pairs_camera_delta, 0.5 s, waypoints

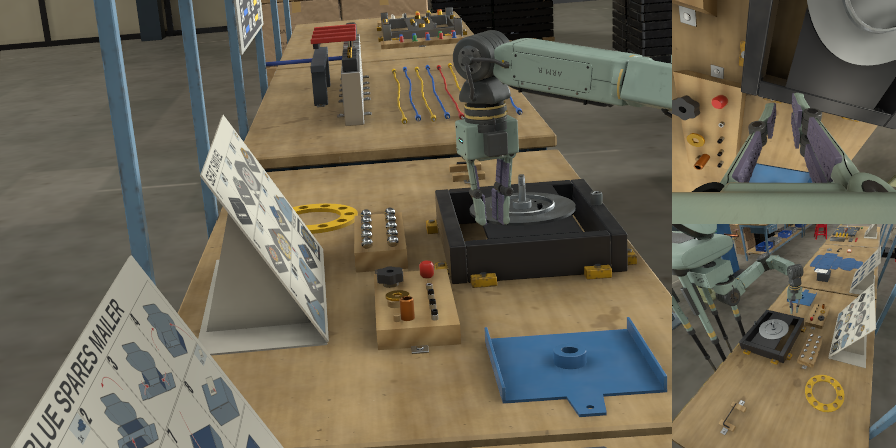R 243 -20 1692, 9 95 30, 97 -15 20, 20. Base. Camera 614, -9 -95 -29

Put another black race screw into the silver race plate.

position x=-105 y=+79 z=-122 rotation rx=-1.5 ry=-13.6 rz=-3.9
